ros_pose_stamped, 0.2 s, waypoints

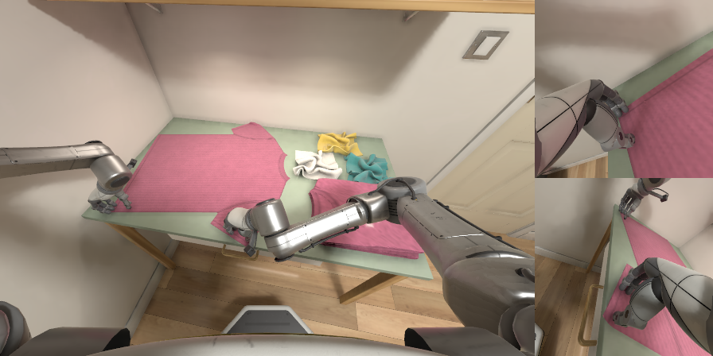R 406 96 777, 0 0 -100, 53 85 0, 43, tips 14 21 134, 25 81 136, 6 81 135, -11 81 131. L 521 564 778, 0 0 -100, 0 -100 0, 43, tips 14 -21 134, 25 -80 135, 6 -80 135, -11 -81 131. Base. Head 0 49. Camera 133 2 1386, 66 0 -75, 0 -100 0
right_pose: {position: {x: 0.4063, y: 0.0957, z: 0.7772}, orientation: {x: 0.274, y: 0.962, z: 0.002, w: 0.001}}
right_gripper: {position: 0.0431}
right_thumb: {thumb_x: 0.0138, thumb_y: 0.0213, thumb_z: 0.1341}
right_index: {index_x: 0.0246, index_y: 0.0807, index_z: 0.1357}
right_middle: {middle_x: 0.0063, middle_y: 0.0807, middle_z: 0.1354}
right_ring: {ring_x: -0.0112, ring_y: 0.0815, ring_z: 0.1314}
left_pose: {position: {x: 0.5209, y: 0.5643, z: 0.7775}, orientation: {x: -1.000, y: -0.002, z: -0.001, w: 0.000}}
left_gripper: {position: 0.0432}
left_thumb: {thumb_x: 0.0137, thumb_y: -0.0209, thumb_z: 0.1341}
left_index: {index_x: 0.0248, index_y: -0.0805, index_z: 0.1355}
left_middle: {middle_x: 0.0063, middle_y: -0.0802, middle_z: 0.1353}
left_ring: {ring_x: -0.0113, ring_y: -0.0809, ring_z: 0.1313}
base: {forward: 0.0000, left: 0.0000, turn_left: 0.000}
head: {pan: 0.000, tilt: 0.851}

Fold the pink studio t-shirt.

right_pose: {position: {x: 0.4063, y: 0.0954, z: 0.7762}, orientation: {x: 0.278, y: 0.960, z: 0.002, w: -0.005}}
right_gripper: {position: 0.0306}
right_thumb: {thumb_x: 0.0148, thumb_y: 0.0263, thumb_z: 0.1341}
right_index: {index_x: 0.0246, index_y: 0.0719, index_z: 0.1359}
right_middle: {middle_x: 0.0063, middle_y: 0.0734, middle_z: 0.1355}
right_ring: {ring_x: -0.0112, ring_y: 0.0733, ring_z: 0.1314}
left_pose: {position: {x: 0.5209, y: 0.5642, z: 0.7773}, orientation: {x: -1.000, y: 0.001, z: 0.002, w: -0.001}}
left_gripper: {position: 0.0310}
left_thumb: {thumb_x: 0.0151, thumb_y: -0.0271, thumb_z: 0.1341}
left_index: {index_x: 0.0249, index_y: -0.0729, index_z: 0.1356}
left_middle: {middle_x: 0.0063, middle_y: -0.0729, middle_z: 0.1353}
left_ring: {ring_x: -0.0112, ring_y: -0.0728, ring_z: 0.1313}
base: {forward: 0.0004, left: 0.0000, turn_left: 0.000}
head: {pan: -0.003, tilt: 0.851}
